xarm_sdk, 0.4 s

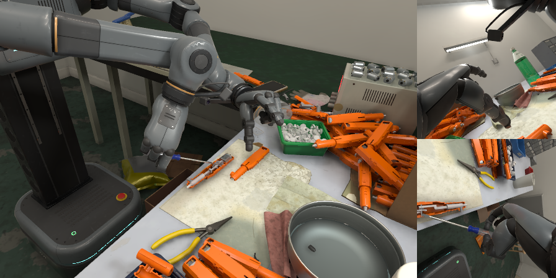R 598 -57 810, -50 4 -87, 40 -88 -27, 0, tips 17 33 107, 25 56 109, 6 45 64, -14 43 56. L 774 102 853, 69 -49 -53, -52 18 -84, 73, tips 33 14 121, 30 -110 121, 6 -40 65, -13 -38 59. Camera 956 -388 1192, -46 67 -57, 82 58 2
right.set_servo_cartesian([597.8, -57.3, 810.5, -162.8, 24.7, 31.6])
right.set_gripper_position(3)
right.move_thumb(17.0, 33.4, 107.5)
right.move_index(24.7, 55.9, 108.7)
right.move_middle(5.6, 44.7, 63.6)
right.move_ring(-13.6, 43.0, 56.3)
left.set_servo_cartesian([774.2, 102.4, 852.6, -122.4, -7.6, -120.8])
left.set_gripper_position(648)
left.move_thumb(33.1, 14.4, 121.0)
left.move_index(29.6, -110.4, 120.7)
left.move_middle(5.6, -40.2, 64.5)
left.move_ring(-13.0, -37.6, 59.3)

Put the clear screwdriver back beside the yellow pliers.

right.set_servo_cartesian([595.2, -51.5, 810.1, -162.7, 24.8, 31.7])
right.set_gripper_position(0)
right.move_thumb(20.3, 46.3, 101.6)
right.move_index(23.7, 41.8, 97.8)
right.move_middle(5.6, 44.7, 63.5)
right.move_ring(-13.5, 43.1, 56.3)
left.set_servo_cartesian([774.2, 102.4, 852.5, -122.4, -7.6, -120.8])
left.set_gripper_position(649)
left.move_thumb(32.9, 14.8, 120.8)
left.move_index(29.6, -110.2, 120.7)
left.move_middle(5.6, -40.2, 64.4)
left.move_ring(-12.8, -37.7, 59.2)
